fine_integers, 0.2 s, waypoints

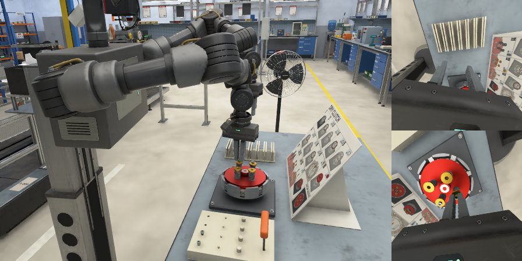R 495 25 137, 0 0 -100, -95 32 1, 8. L 520 277 222, 0 0 -100, 90 -43 0, 46. Base. Camera 493 -869 575, -15 92 -36, 99 15 -2
49511,2452,13735,18257,-25553,-107,766,51987,27725,22246,-26566,-16765,-3,4557,0,0,0

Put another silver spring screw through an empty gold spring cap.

49584,2373,13718,10134,-29744,-102,0,52013,27699,22243,-26562,-16762,0,4556,-6,0,1
